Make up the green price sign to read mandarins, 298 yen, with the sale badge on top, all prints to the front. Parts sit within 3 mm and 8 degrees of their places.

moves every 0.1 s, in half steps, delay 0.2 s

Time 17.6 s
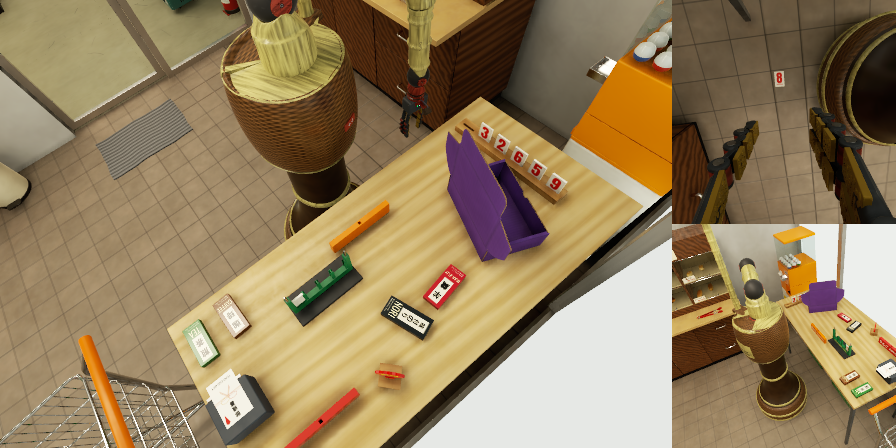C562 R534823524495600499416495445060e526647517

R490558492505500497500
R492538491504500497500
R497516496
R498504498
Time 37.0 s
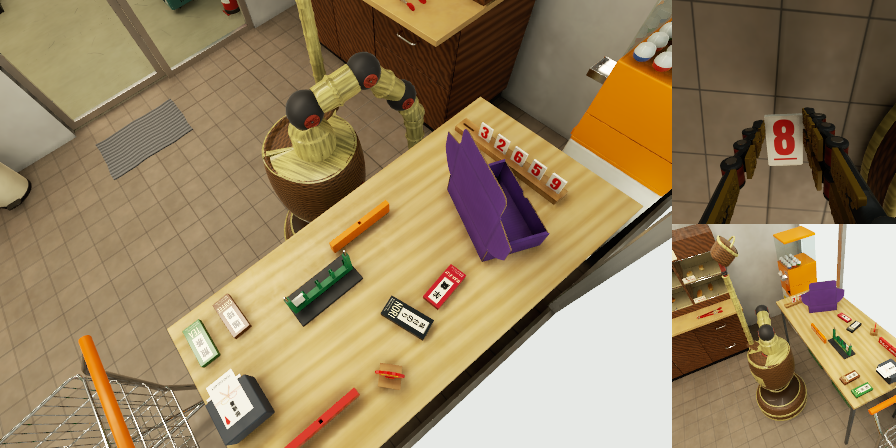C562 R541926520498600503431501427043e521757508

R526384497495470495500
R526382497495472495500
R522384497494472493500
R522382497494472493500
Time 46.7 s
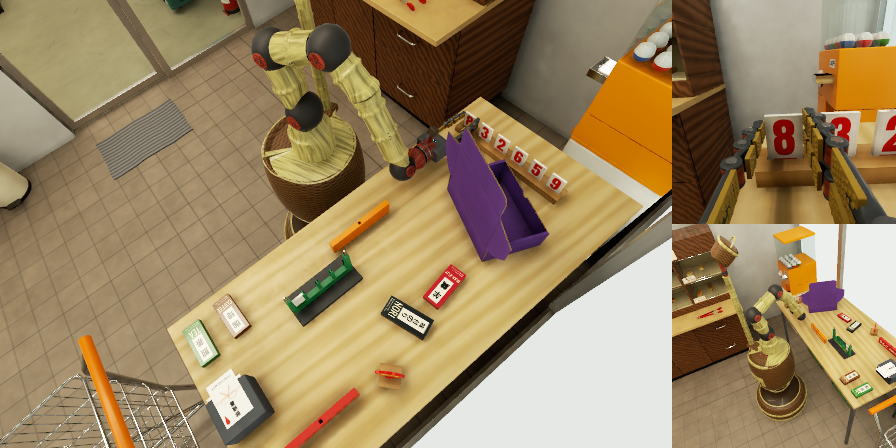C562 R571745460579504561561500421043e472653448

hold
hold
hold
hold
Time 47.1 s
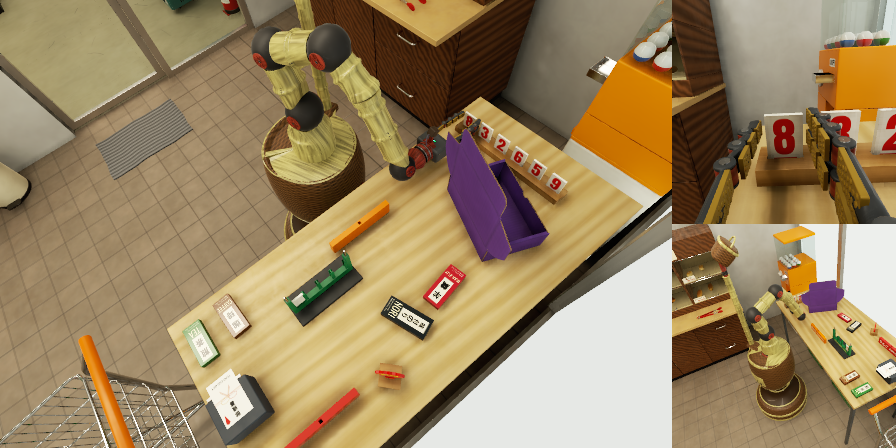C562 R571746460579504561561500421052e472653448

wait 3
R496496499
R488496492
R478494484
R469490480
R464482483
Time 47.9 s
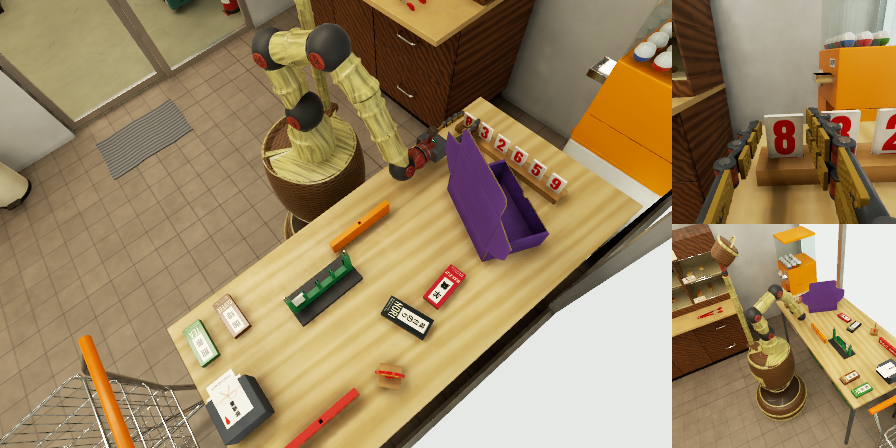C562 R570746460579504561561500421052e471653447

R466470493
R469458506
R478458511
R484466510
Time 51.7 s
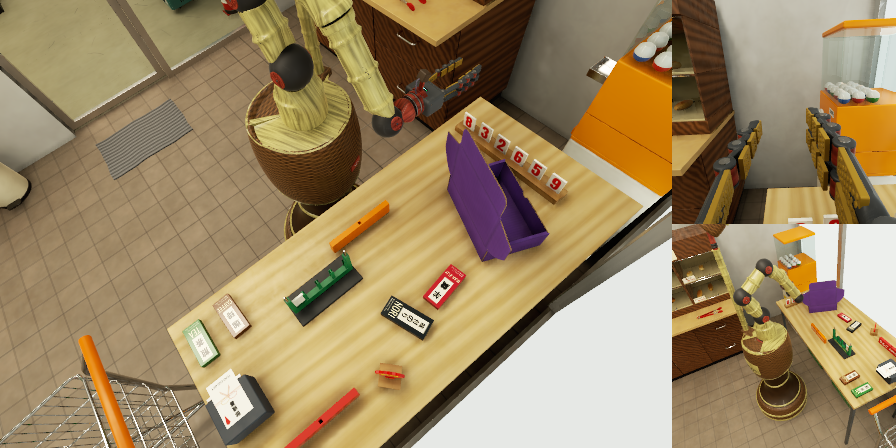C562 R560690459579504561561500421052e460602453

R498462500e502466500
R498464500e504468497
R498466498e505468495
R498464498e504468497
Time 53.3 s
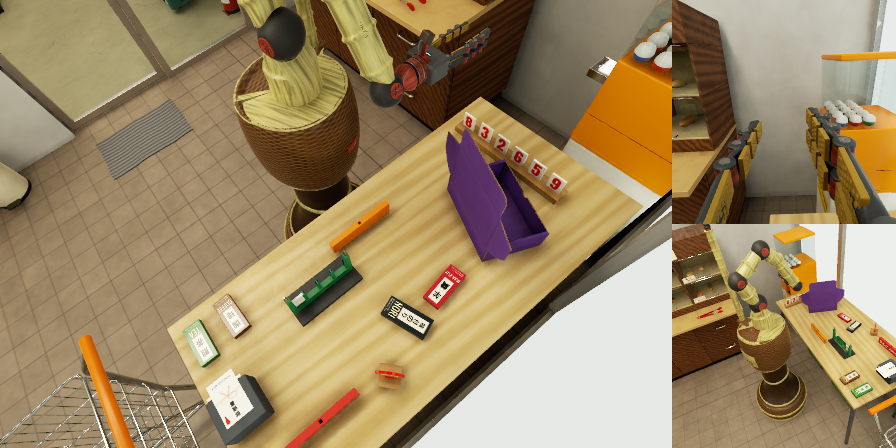C562 R560663459579504561561500421052e460575453

R496478499e507478494
R496488501e509486492
hold
hold
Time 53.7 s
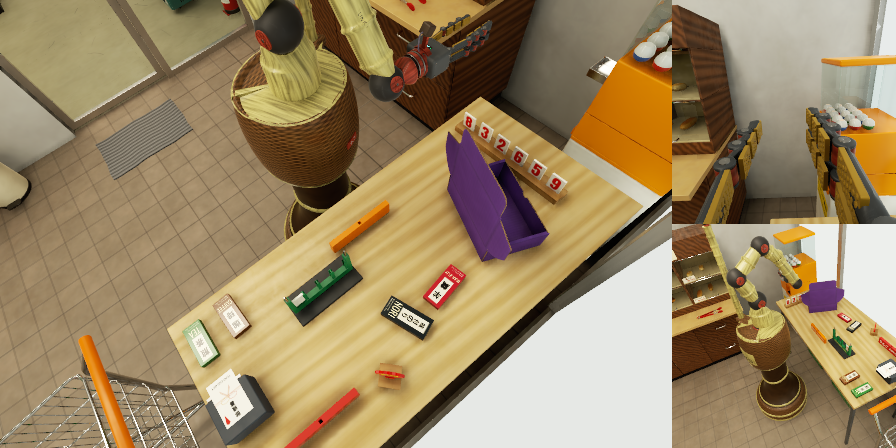C562 R560659459579505561561500421052e461569452

hold
hold
hold
R502502502498508502482
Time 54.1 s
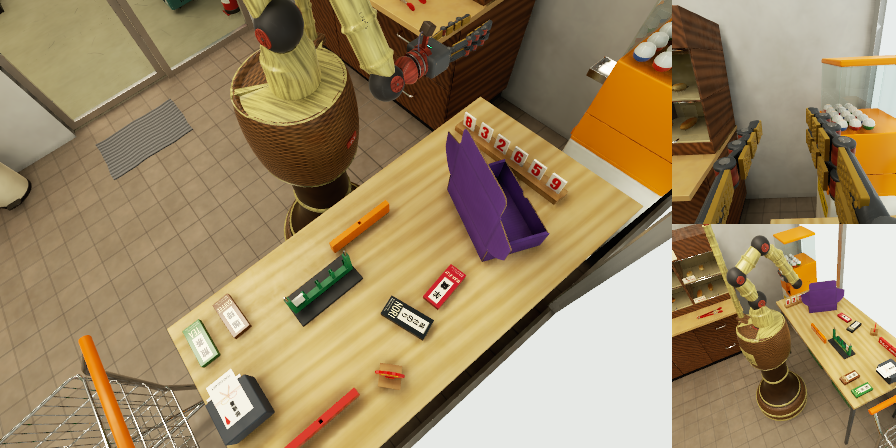C562 R561659459579504561561500421052e461569452

R507510507495516507500
R506518509491522514500
R504522507488526519500
R503526505486526523500
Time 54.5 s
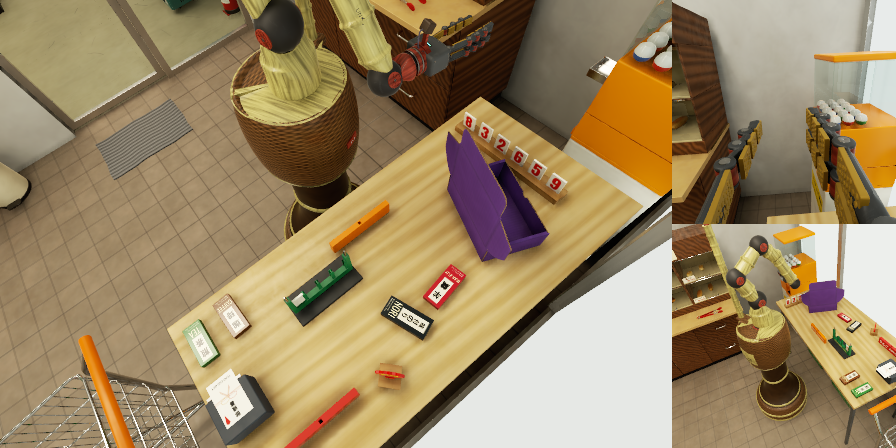C562 R562661460583508556556500417050e460568454

R503526505487526525500
R505526503487526527500
R502524502488524529500
R500524502488524531500
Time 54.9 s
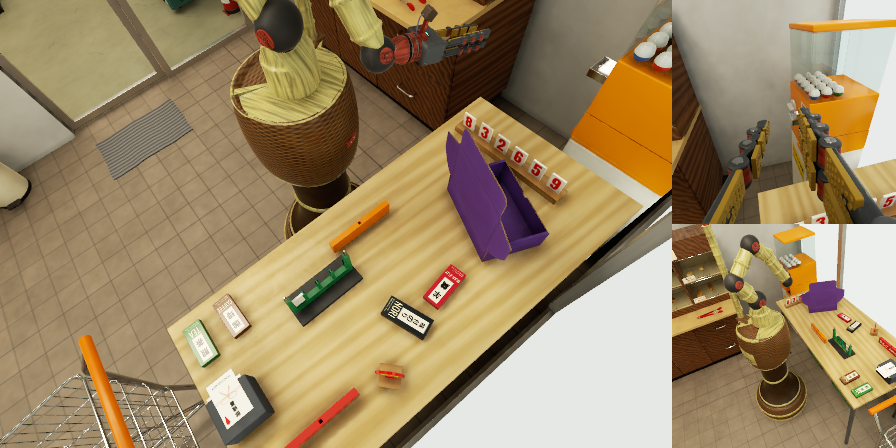C562 R563667461589526538540500408034e452563462

R501524504490524533500
R501524504492524532500
R501526504492522532500
R502526502494524532500
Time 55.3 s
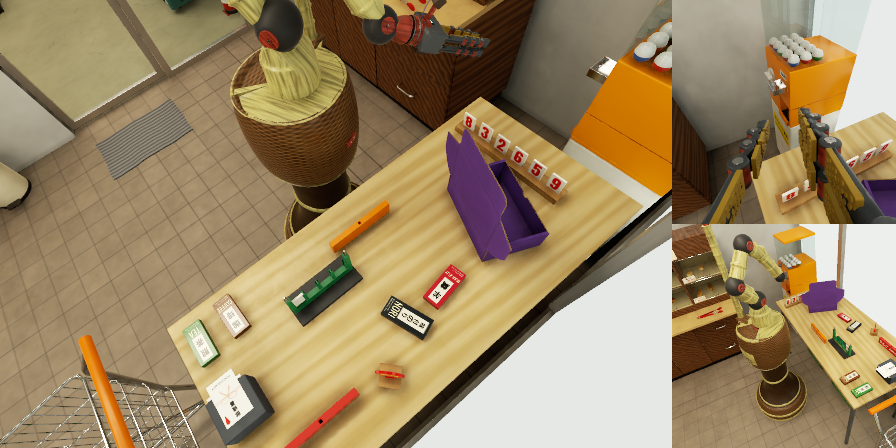C562 R564673462585548521524500403034e443559468

R503528504496524529500
R501532504498526529500
R499536506498528529500
R499538506501530524500
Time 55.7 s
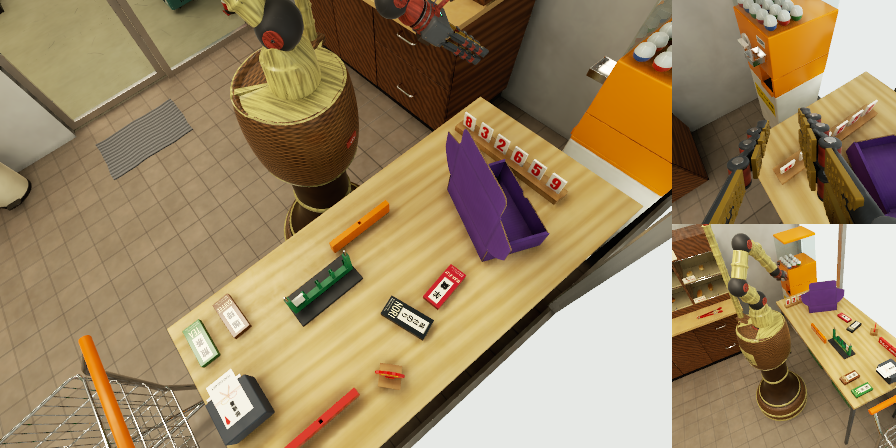C562 R565679463575566505507500400034e442558469

R500540508502530520500
R499546506500534512500
R503552505499536506500e510578500
R503554504500536500500e544536503
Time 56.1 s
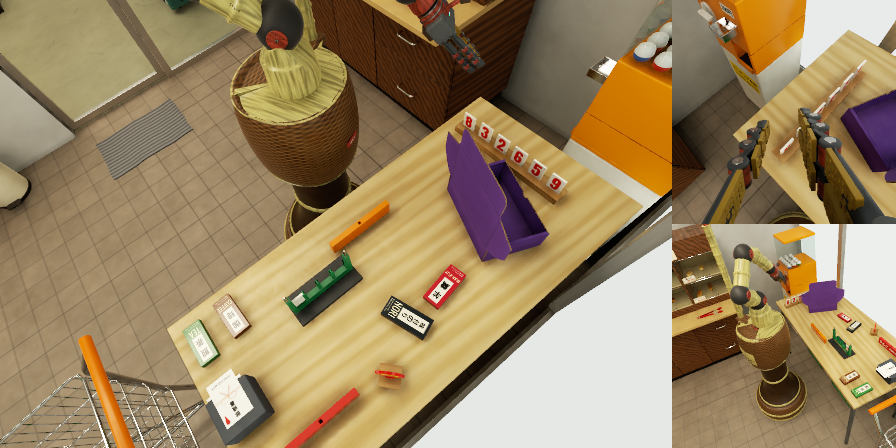C562 R566688464563577491486500401034e439570470

R507550505499534494500e561508508
R505550505496532491500e562510512
R503552505493534487500
R501556506493534485500
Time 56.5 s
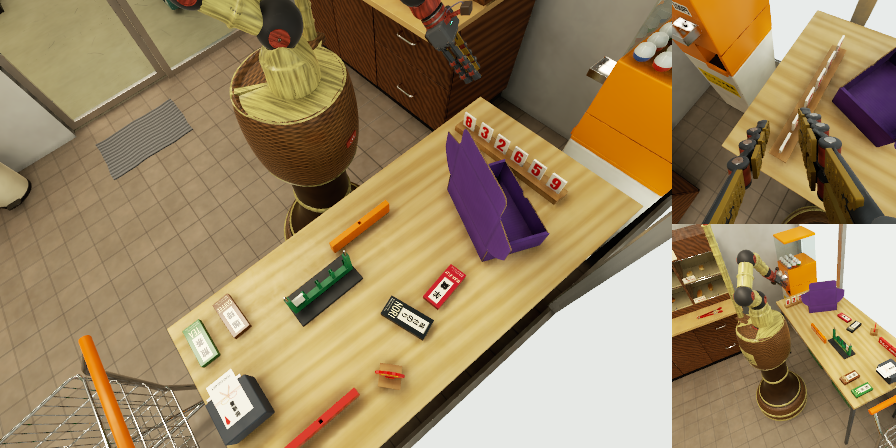C562 R568699465559577475462498407034e445581470

R504558507493536485500
R506562507493536487500
R505566505496538493500
R505572503499536496500
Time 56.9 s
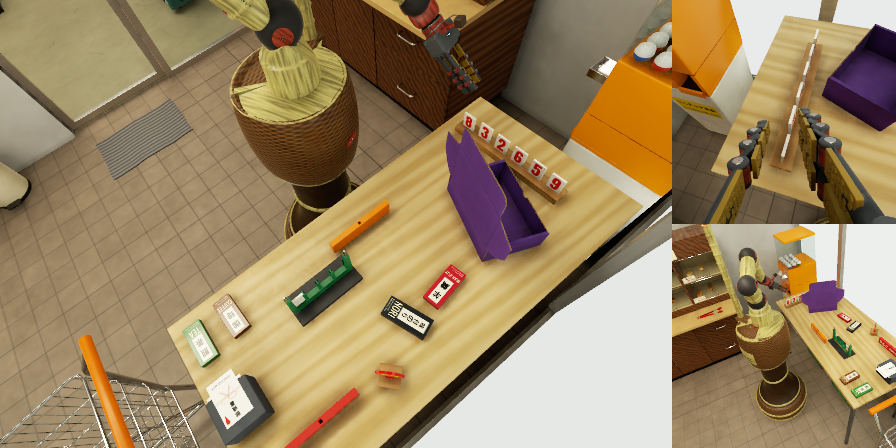C562 R569711467557570457441498419034e460584475

R504572499502530500500
R501568496502522502500
R503550493504514501500
R501530496
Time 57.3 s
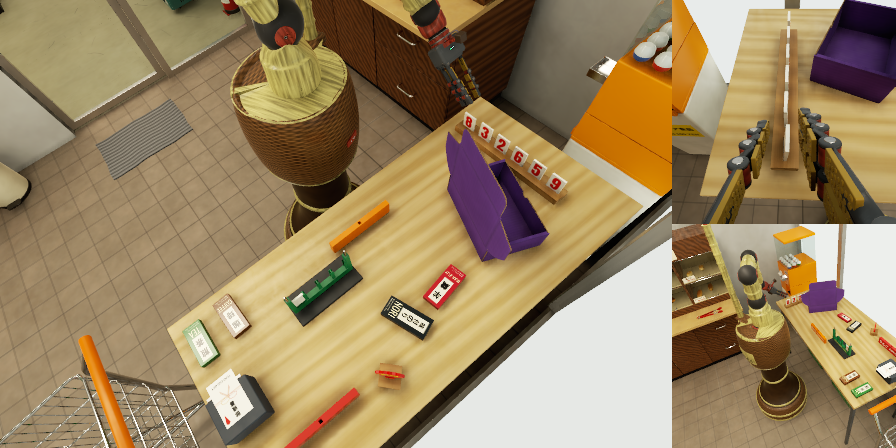C562 R571726467546568443424498435034e478594483

R500510498
hold
hold
hold
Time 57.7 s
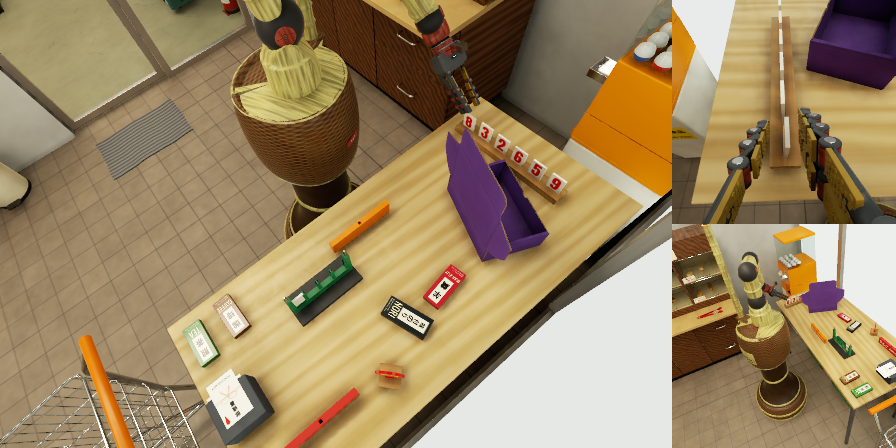C562 R572732467543569442421499439034e483600485

R501512496
R502528491
R502538489500500502500
R504536491
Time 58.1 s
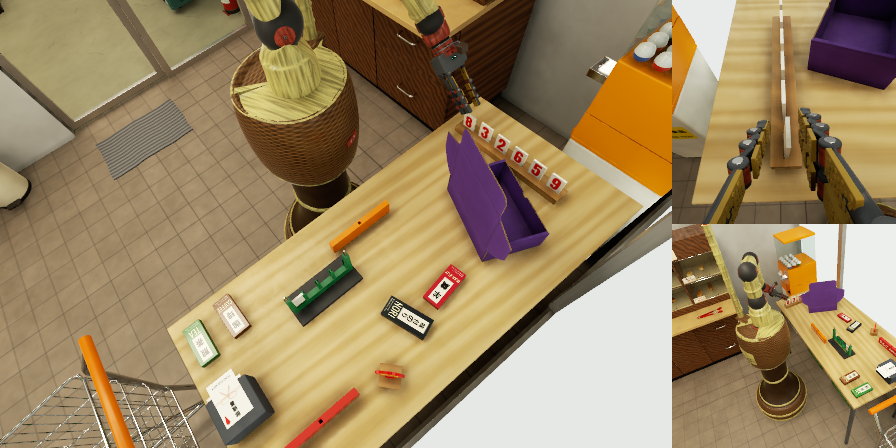C562 R572734466544569443421499439034e484600485

R503530493502500500500
R499524494
hold
R498500498
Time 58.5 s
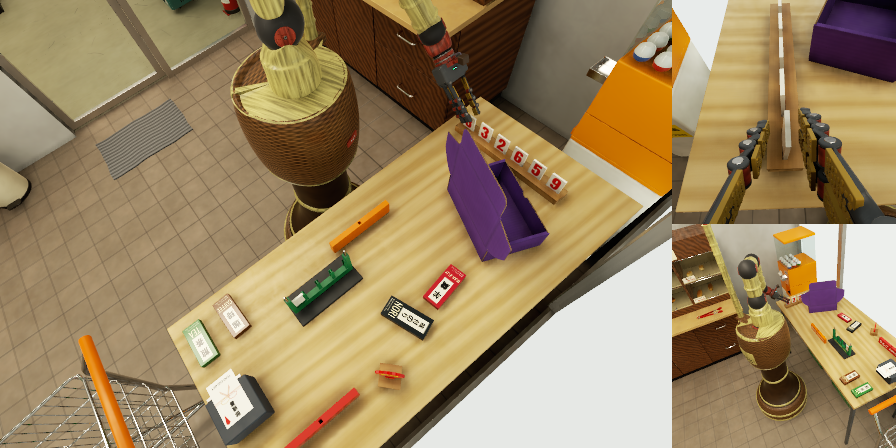C562 R573741465543570443421499439034e489605486

hold
hold
R498496498500500500466
hold
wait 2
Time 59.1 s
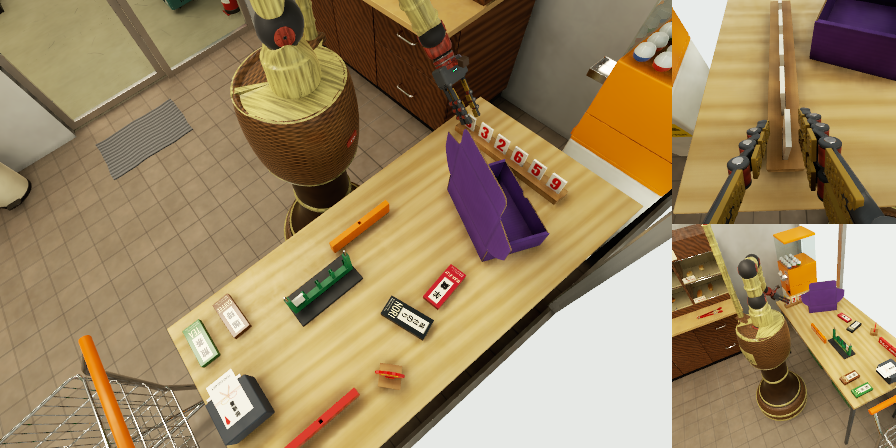C562 R574742464543570443421499439034e490606486

hold
hold
hold
hold
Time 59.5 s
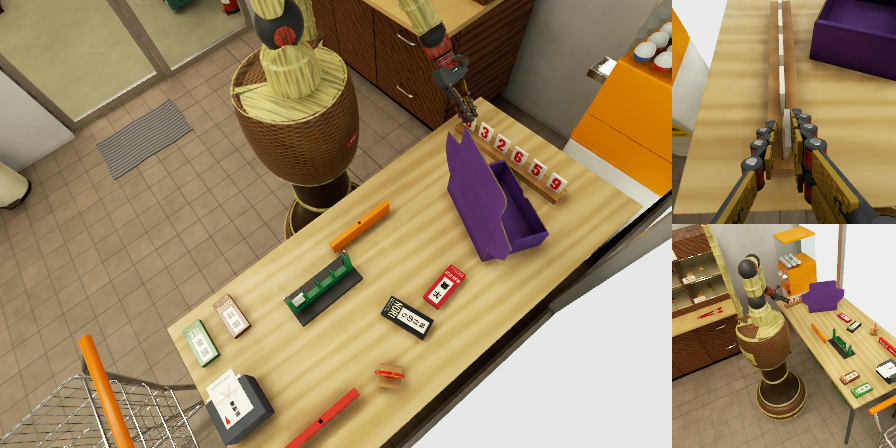C562 R574742464543570443421499439010e490606486

hold
hold
hold
hold
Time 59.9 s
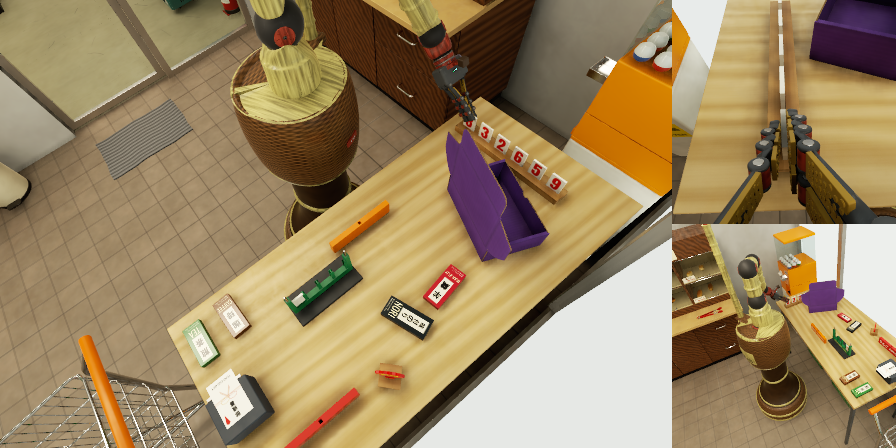C562 R574742464543570443421499439005e490606486

R498482500
R498456500
R493428495500502500500
R487408488500504500500
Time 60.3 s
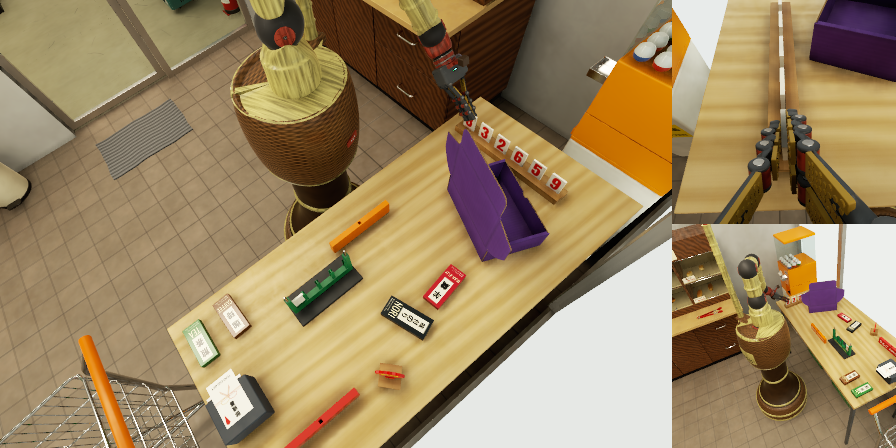C562 R574741464543570443421499439005e489605486

R475404477500508500500
R461410461500512500500
R444430446498518500500
R429450433498522500500
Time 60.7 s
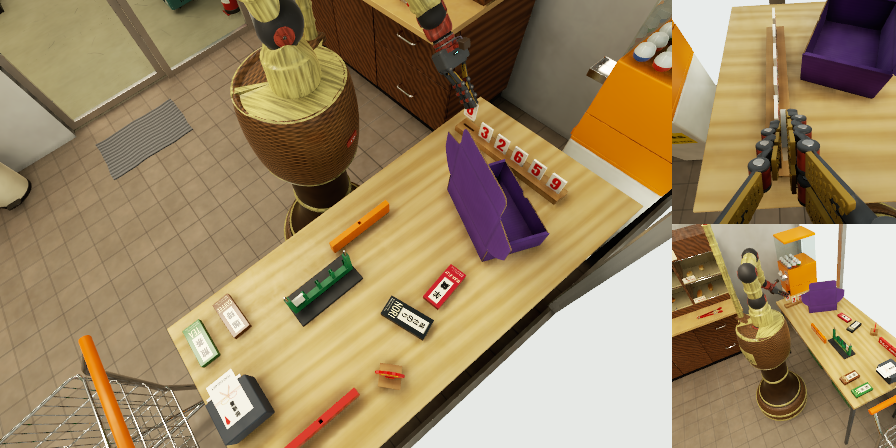C562 R570724462542570442419499441005e482593483

R419470423498526500500
R414484418500528500500
R411494416498528500500
R409498417498528500500
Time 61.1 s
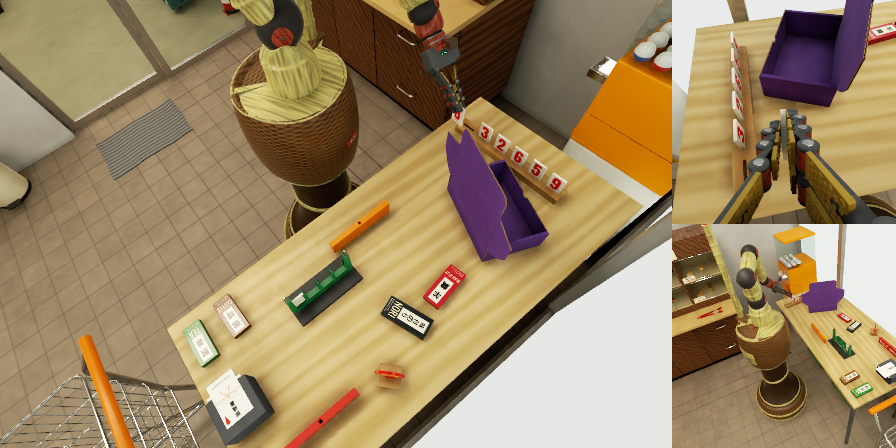C562 R556715448533570437412500453005e473584478

R407496417498528500500
R408496419498528500500
R410496419498528500500
R409498417498528500500
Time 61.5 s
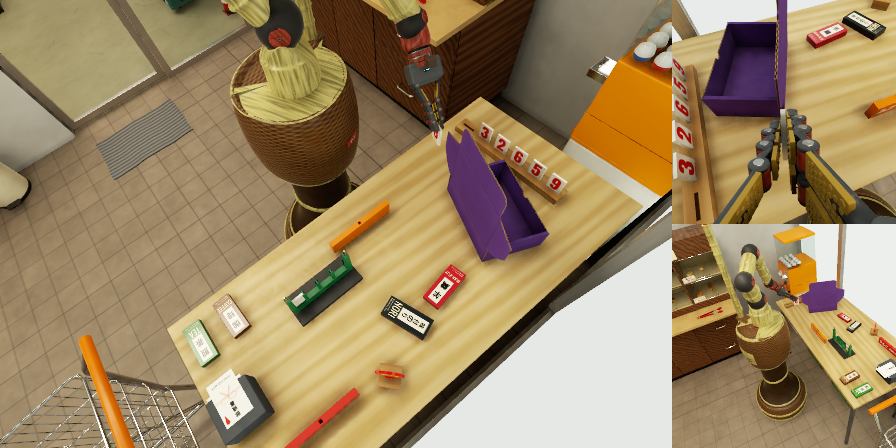C562 R539715431521570432405500470005e466581473

R411496416500528500500
R411496416498528500500
R411496414498530500500
R411498414498530500500
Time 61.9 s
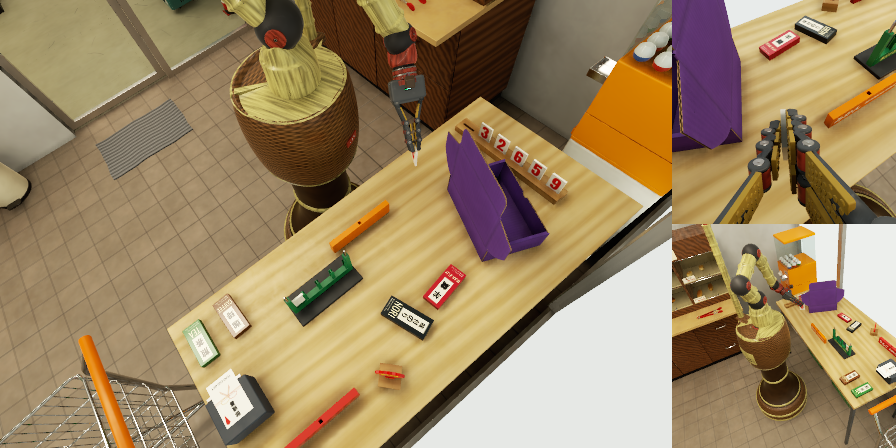C562 R522715415508570429401500488005e461579469

R411498414498530500500
R413496414498530500500
R414496412498530500500
R414496412498530500500
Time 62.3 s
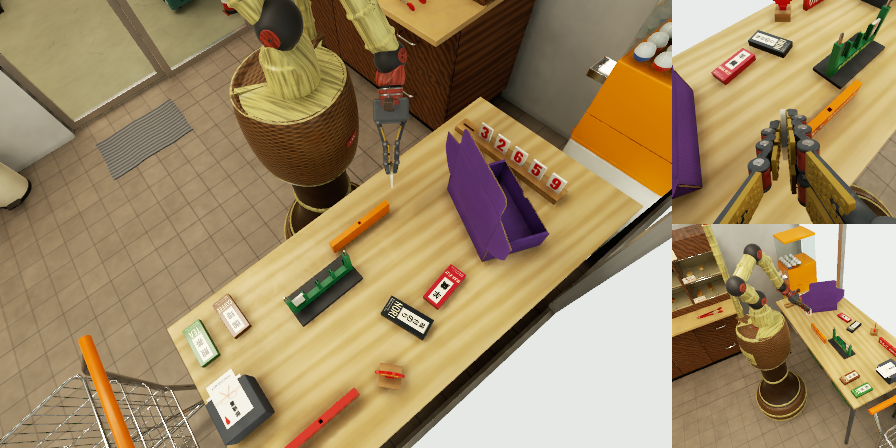C562 R505715398494570429400500508005e457578464

R416498411498530500500
R418498411498530500500
R420496408498530500500
R420496408498532502500
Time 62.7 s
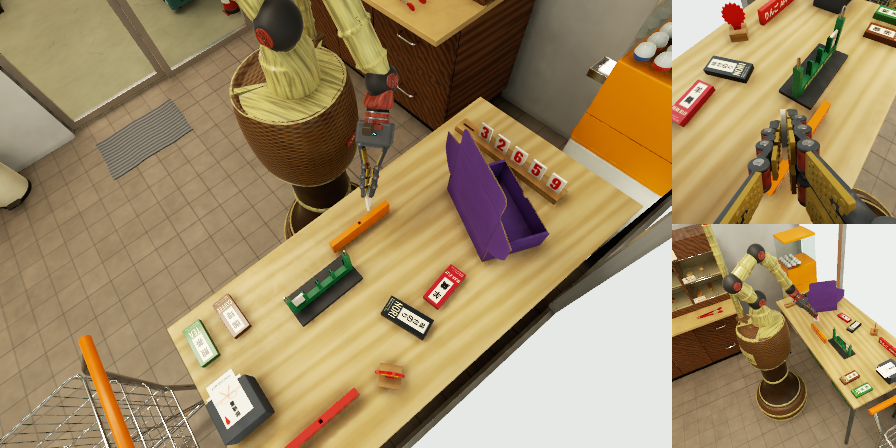C562 R489715380480570432404500528005e457578459

R421496406498532500500
R425498405498532500500
R425496405498532500500
R427496405498532502500
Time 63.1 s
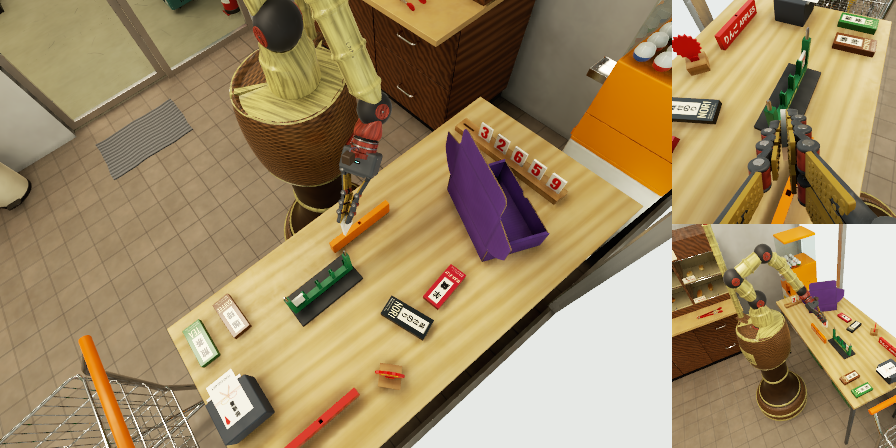C562 R474715361466570438412500548005e459579449

R429496404498532500500
R431500406498532500500
R437506411498530500500
R445512422496528501500
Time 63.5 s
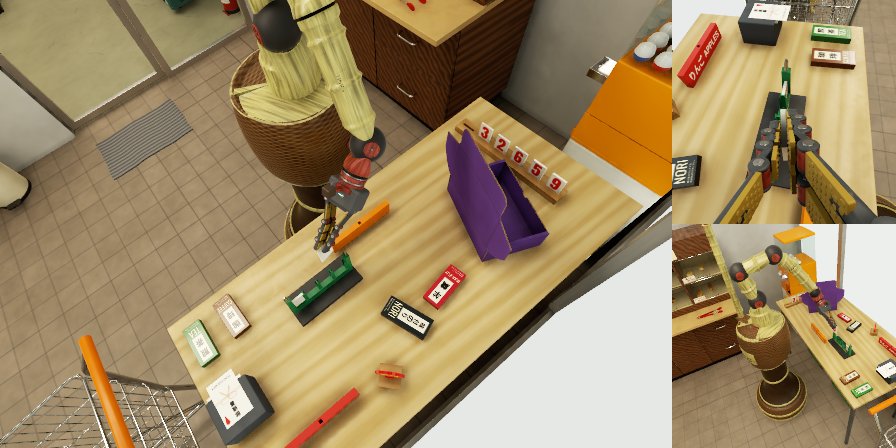C562 R460715342452570447425499566005e461582435

R460520443496520501500
R477526470498512500500
R490522492
R498514500
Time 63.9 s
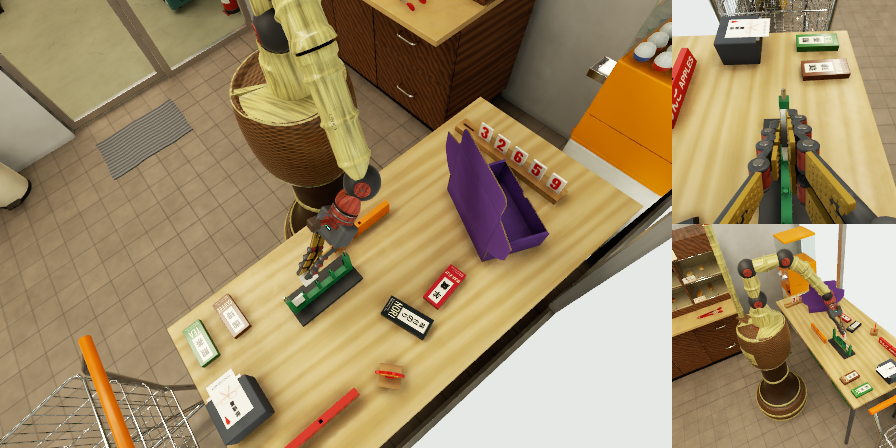C562 R450718327444570456438500578005e462589420

hold
R500500502
hold
hold
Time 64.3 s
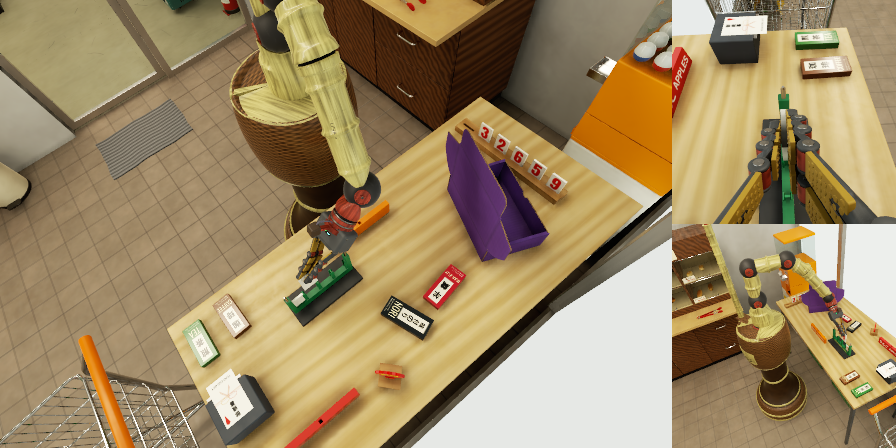C562 R450721326443570456438500579005e462592417

hold
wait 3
R499496504
R499496506
hold
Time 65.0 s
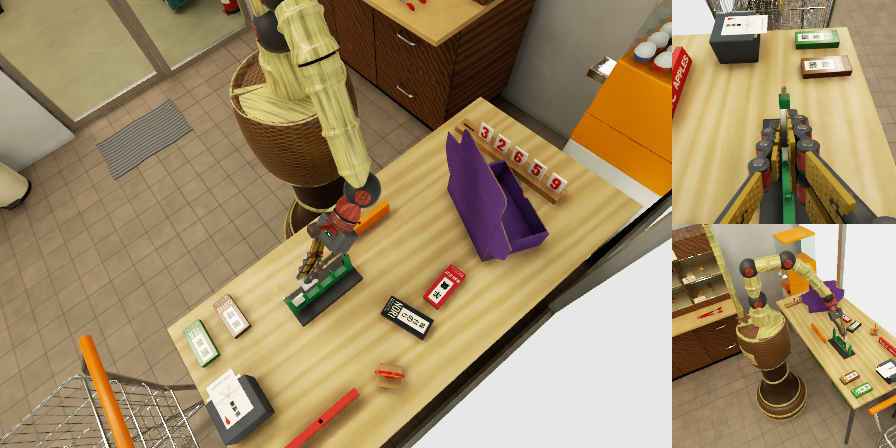C562 R450722326443570456438500579005e463592417

hold
hold
R496498501
R494498499
R491500498
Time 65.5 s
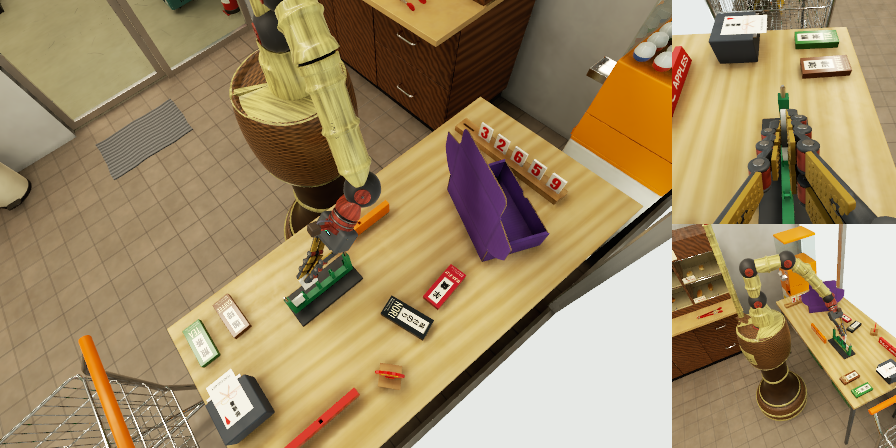C562 R450722327443570456438500579005e463592417

R491500498
R494504499
R496506501
R498508502
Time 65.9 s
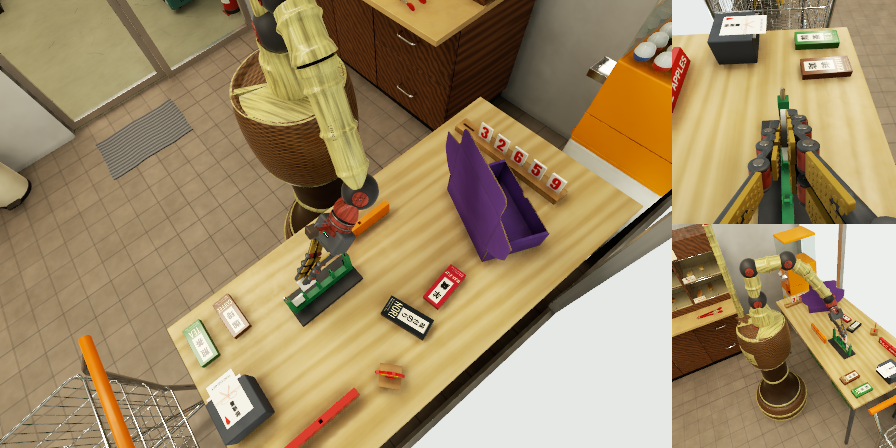C562 R449722326443570456438500579005e462592416

R498508502
R499508504
R499508504
R499508504
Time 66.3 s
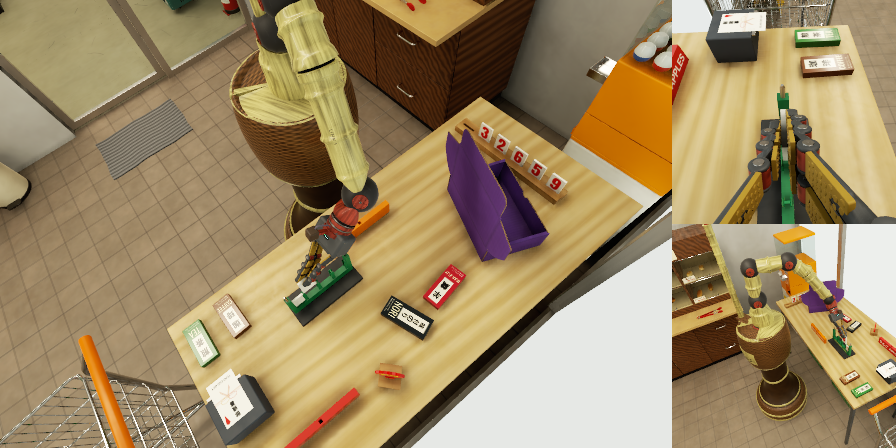C562 R448725326443570456438500579005e462594415

R498508502
R498508502
R498508502
R501508504
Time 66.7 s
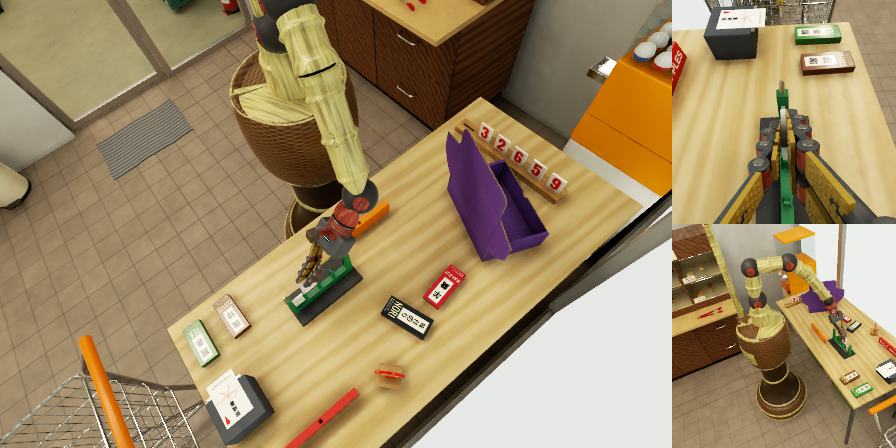C562 R448727326443570456438500579005e463595414

R501508504
R498508502500498500500
R498508502
R498508502
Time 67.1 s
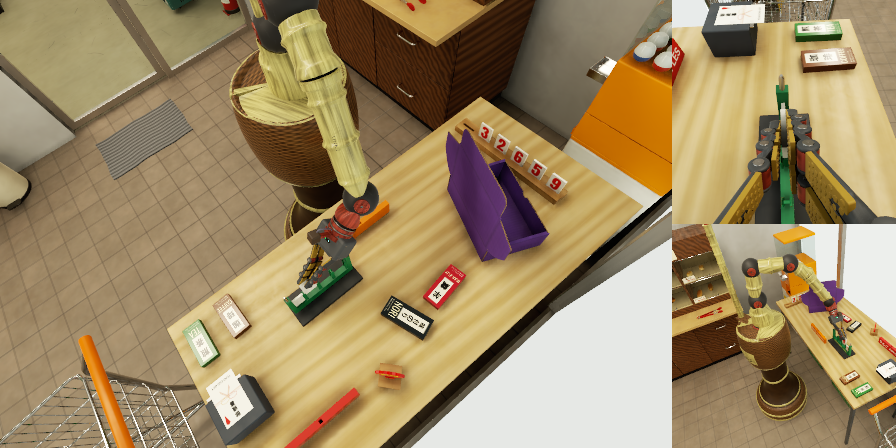C562 R448729326443570456438500579005e463597414

R499508504
R499510504
R499508504
R498508502
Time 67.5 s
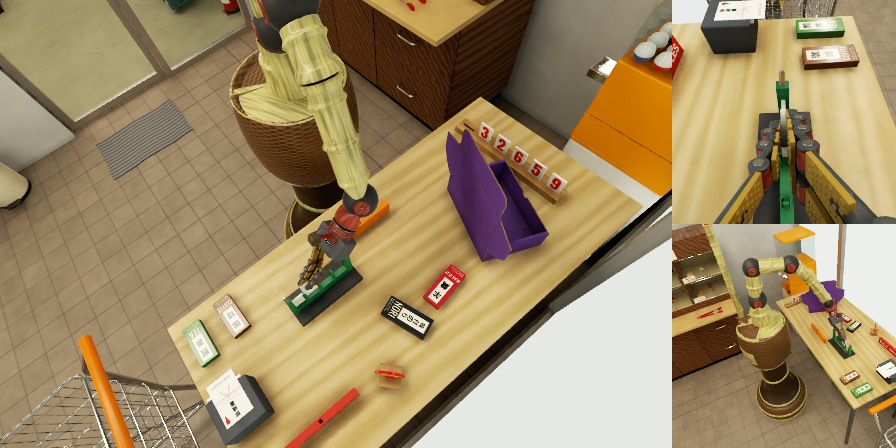C562 R448732326444570455438500578005e463598413

R498508502
R498508502
R499508504
R499506504
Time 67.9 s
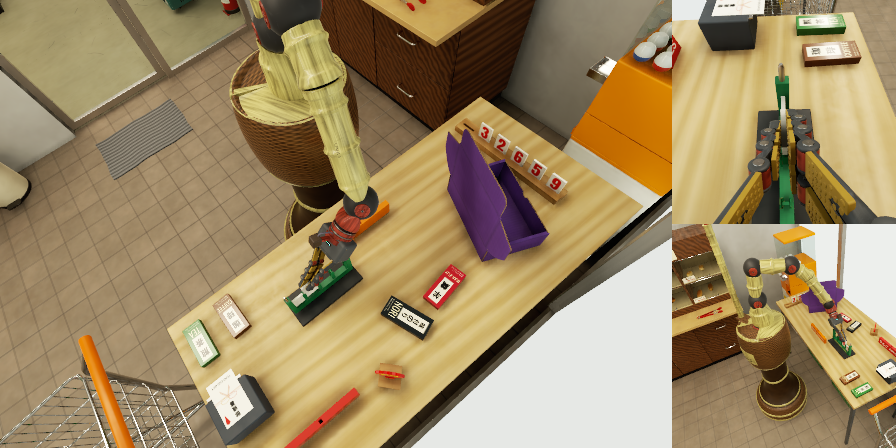C562 R448734326444570456438500578005e464600412

R499504504
R498496502
hold
hold
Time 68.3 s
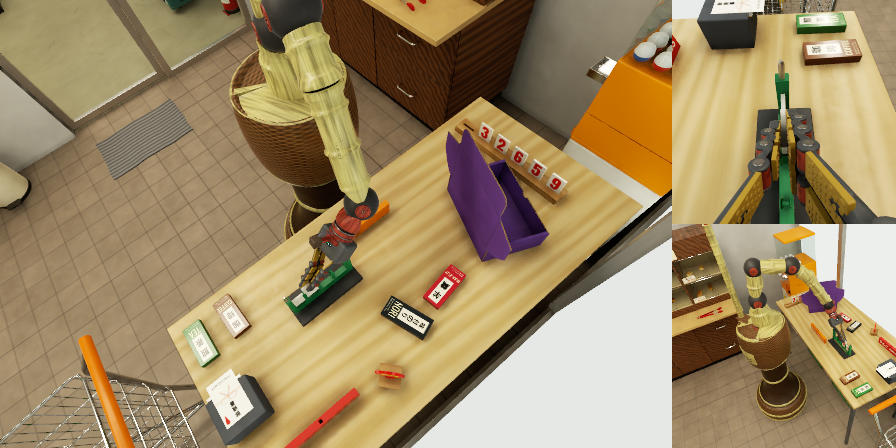C562 R448735326444570455438500578005e464601411

hold
hold
hold
R499496504500500500528
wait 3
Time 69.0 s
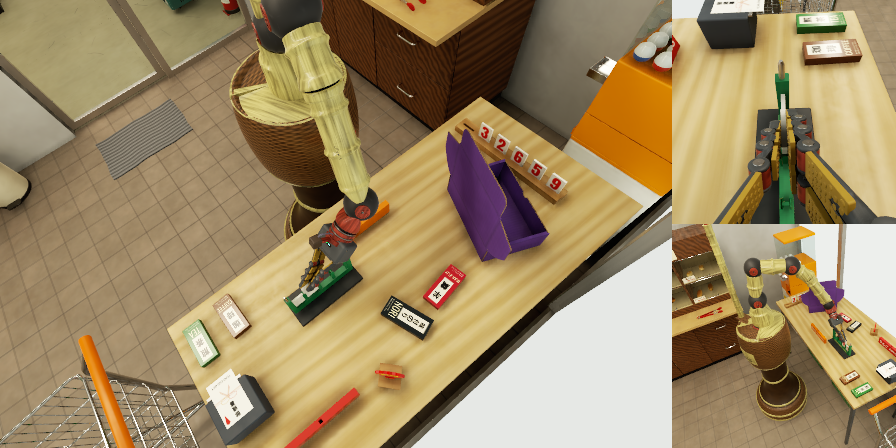C562 R448735326444570456438500578005e464601411

hold
hold
hold
hold
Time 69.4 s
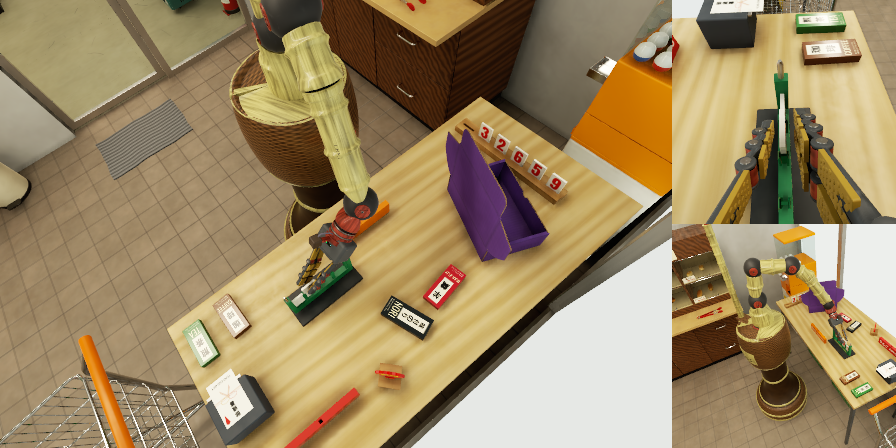C562 R448735326444570456438500578028e464601411

R501486504
R505460505
R511432504
R521412502500498500500
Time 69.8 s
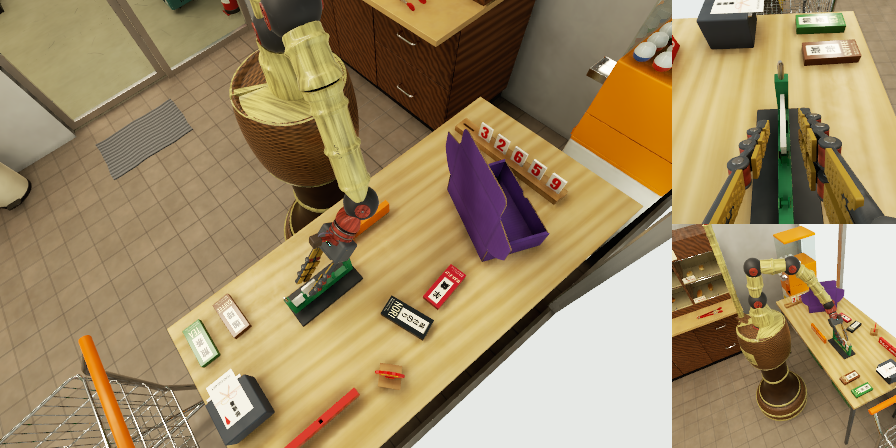C562 R448734326444570456438500578034e464601412

R533406499500494500500
R549406490500490500500
R561414481500486502500
R576426472500482502500
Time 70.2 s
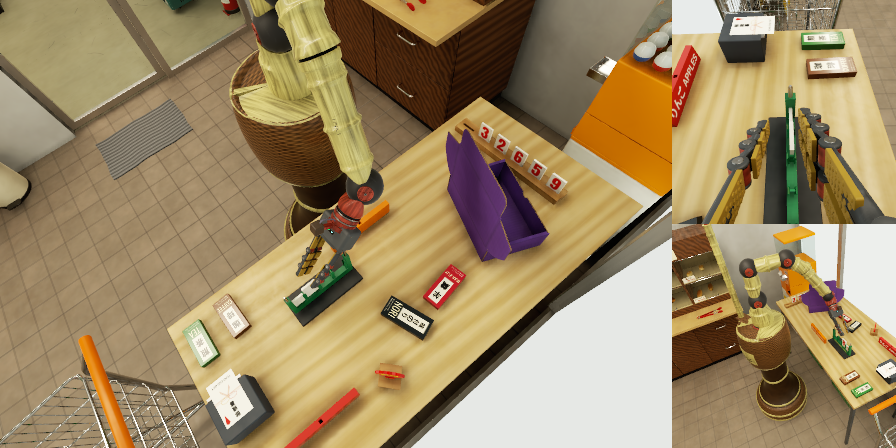C562 R454717326445570454435500576034e463590418

R587438468500476500500
R597446464500472500500
R601452463500468500500
R603458462500466500500
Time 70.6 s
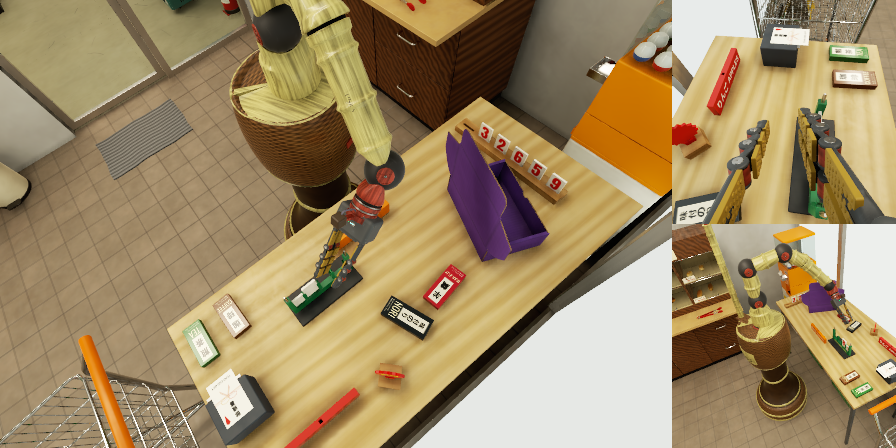C562 R470703320452570447425499566034e466582422

R605462464500464498500
R608464467500464498500
R610466471500462498500
R611466475500460498500
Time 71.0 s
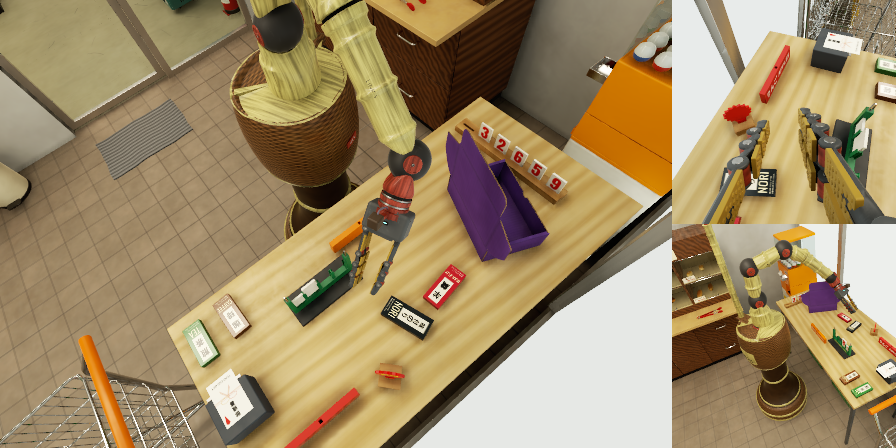C562 R491696312466570437412499547034e470580422

R612468479500460498500
R613470485500460498500
R616472490500460498500
R618472496500460498500
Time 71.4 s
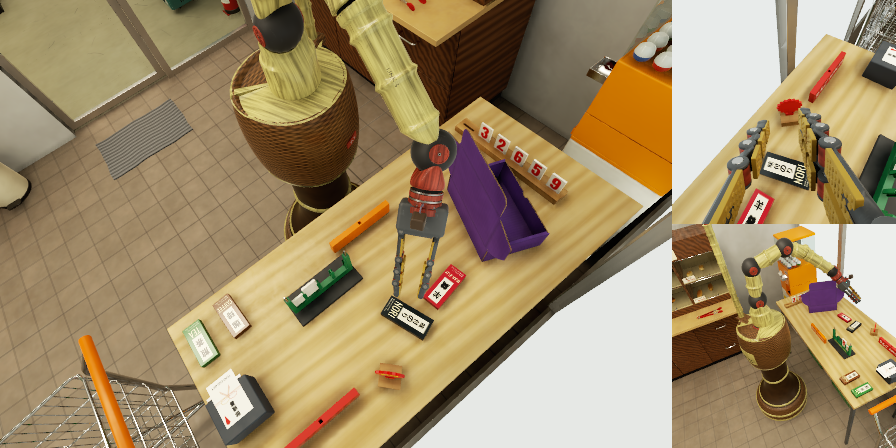C562 R514690307484570430402499522034e474578422

R617474502500460498500
R617478513500462500500
R617482521500462500500
R616488529500464498500
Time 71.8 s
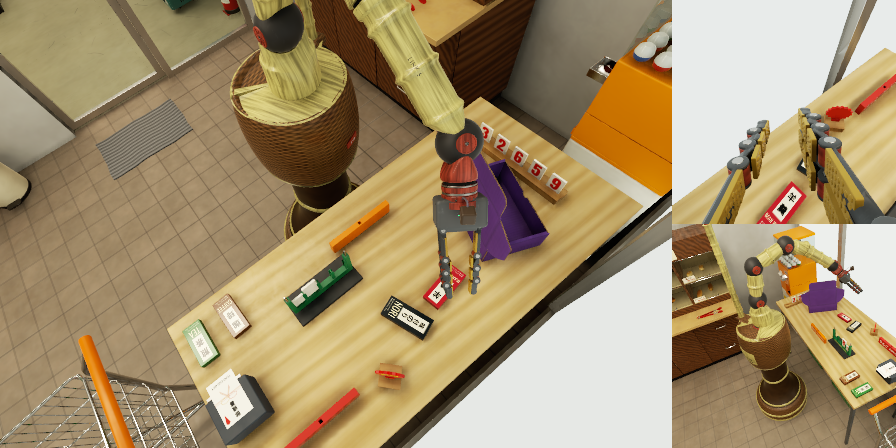C562 R538685306503570429400499495034e479577421

R612492538500466498500
R608496547500468498500
R604502558500470498500
R598508568500474498500
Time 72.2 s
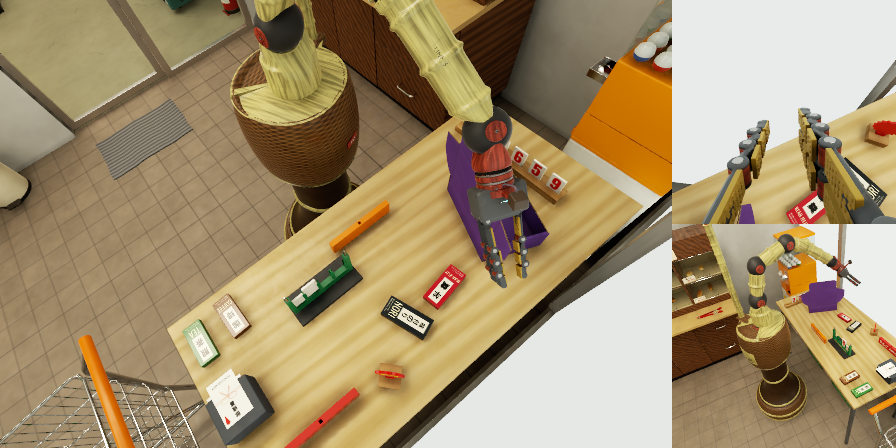C562 R562684312520570431404499472034e485577421

R591514575500478498500
R584518581500482498500
R577524586500486498500
R570528592500488498500
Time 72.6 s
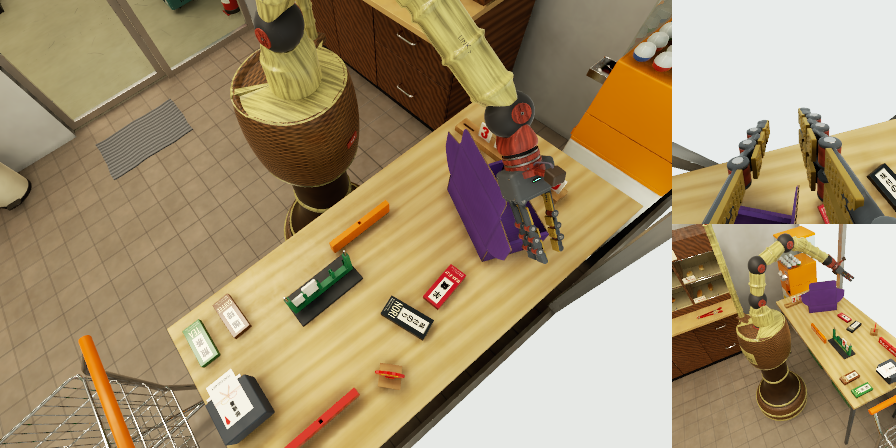C562 R582686325531570436410499456034e492578425

R565530595498490498500
R559532596
R553536597500496498500
R549540598500496498500
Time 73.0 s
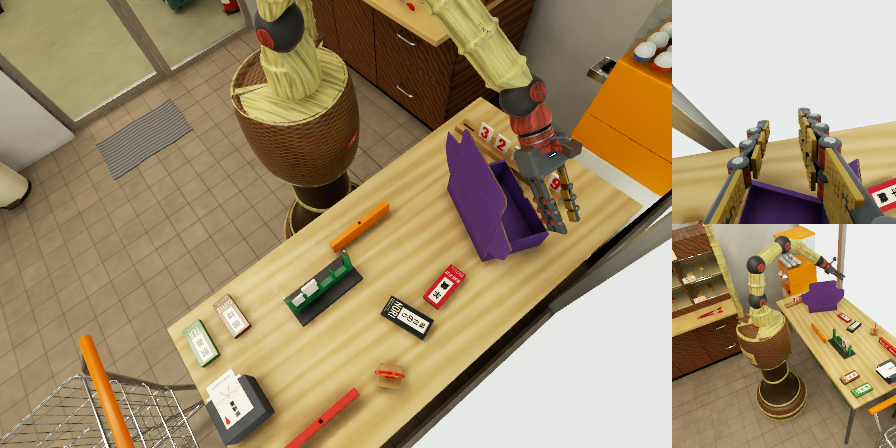C562 R596692344536569437414499449034e497583432

R545542599500496500500
R541542600500496500500
R539540600500496498500
R537542601500494498500
